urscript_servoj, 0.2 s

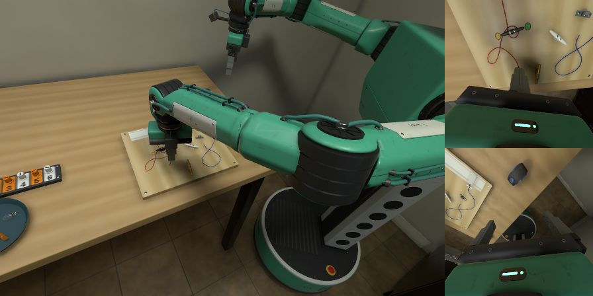R joints 94 30 -85 90 -87 97 -120, 630 -125 204, 0 0 -100, 0 -100 0, 110. L joints 95 32 -110 69 100 -75 -33, 729 257 65, 0 0 -100, -93 -37 0, 0. Torso joints 646. Camera 565 682 584, 3 -70 -71, -97 -19 14
servoj([1.6330, 0.5270, -1.4810, 1.5726, -1.5191, 1.6908, -2.0907]) # right
rq_move(0) # right
servoj([1.6546, 0.5569, -1.9211, 1.2012, 1.7503, -1.3147, -0.5814]) # left
rq_move(255) # left
set_torso([0.646])

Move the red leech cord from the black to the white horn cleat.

servoj([1.6310, 0.5262, -1.4820, 1.5713, -1.5206, 1.6891, -2.0917]) # right
servoj([1.6801, 0.5544, -1.9069, 1.1671, 1.7684, -1.3583, -0.6148]) # left
rq_move(254) # left
set_torso([0.647])
